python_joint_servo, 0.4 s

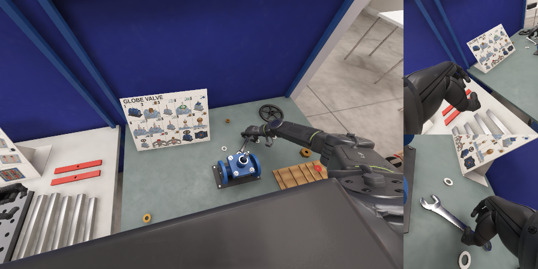R joints 33 51 -70 55 131 -32 -87, 474 -369 36, 1 1 -100, 69 72 2, 14, tips 14 21 91, 14 58 92, 5 37 63, -8 34 56, -18 33 50. L joints 74 112 -107 100 154 -45 -69, 301 481 298, 0 -40 -92, -93 33 -14, 15, tips 14 -20 90, 14 -59 92, 6 -36 62, -8 -34 55, -18 -33 50. Torso joints 920. Base. Head -13 58. Camera 119 -15 775, 51 -12 -85, -23 -97 0
right.servo_j([0.581, 0.895, -1.230, 0.959, 2.282, -0.550, -1.519])
right.gripper.move(0.014)
right.move_thumb(0.014, 0.021, 0.091)
right.move_index(0.014, 0.058, 0.092)
right.move_middle(0.005, 0.037, 0.063)
right.move_ring(-0.008, 0.034, 0.056)
right.move_little(-0.018, 0.033, 0.050)
left.servo_j([1.295, 1.960, -1.867, 1.737, 2.689, -0.791, -1.208])
left.gripper.move(0.015)
left.move_thumb(0.014, -0.020, 0.090)
left.move_index(0.014, -0.059, 0.092)
left.move_middle(0.006, -0.036, 0.062)
left.move_ring(-0.008, -0.034, 0.055)
left.move_little(-0.018, -0.033, 0.050)
torso.move(0.920)
base.move(0.000, 0.000, 0.000)
head.move(-0.231, 1.014)

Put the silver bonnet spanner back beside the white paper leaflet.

right.servo_j([0.555, 0.844, -1.204, 0.897, 2.292, -0.551, -1.567])
right.move_ring(-0.008, 0.033, 0.055)
right.move_little(-0.018, 0.032, 0.050)
left.move_thumb(0.014, -0.019, 0.091)
left.move_middle(0.006, -0.037, 0.062)
left.move_little(-0.018, -0.033, 0.049)
head.move(-0.230, 1.013)
